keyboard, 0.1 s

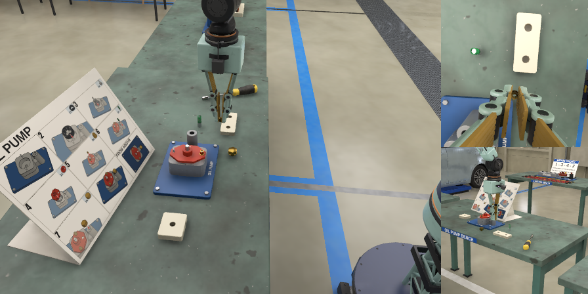R 12 586 885, 1 100 1, 98 -1 -18, 9. Camera 691, 1 63 78, 100 -2 0

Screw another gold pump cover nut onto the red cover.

> a18 r6 s18 q6 x9
